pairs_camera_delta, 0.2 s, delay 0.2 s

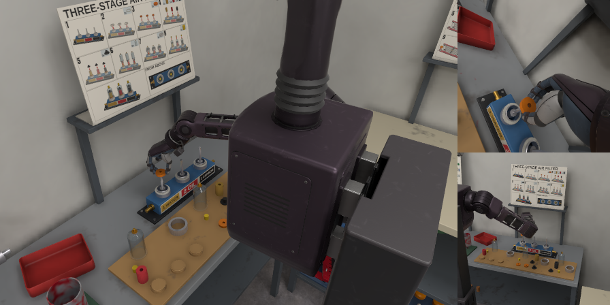R -216 56 1131, -2 82 58, -98 -13 15, 26, tips 13 19 105, 20 58 106, 6 57 106, -9 36 47, -18 35 43. Base. Camera 852, 2 -82 -58

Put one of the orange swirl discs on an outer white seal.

position x=-1 y=+5 z=+4 grip=-15 thumb thumb_x=+0 thumb_y=+10 thumb_z=-2 index index_x=-1 index_y=-7 index_z=-2 middle middle_x=-1 middle_y=-5 middle_z=-2 ring ring_x=+0 ring_y=+0 ring_z=+0 little little_x=+1 little_y=-1 little_z=+0 | base forward=+0 left=+0 turn_left=+0.0
